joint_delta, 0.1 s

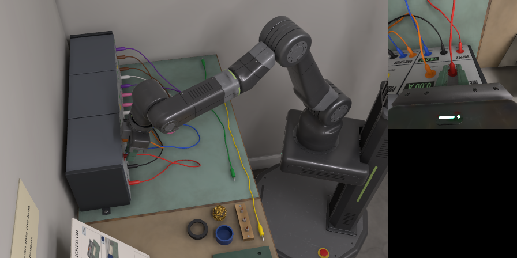R joints -43 41 54 -8 66 23, 611 396 150, 31 13 -94, -38 93 0, 21. Torso joints 358. Base. Camera 262 1071 1130, 15 -63 -77, -97 -22 -1

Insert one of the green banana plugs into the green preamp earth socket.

R497481511503508491500 B500500500
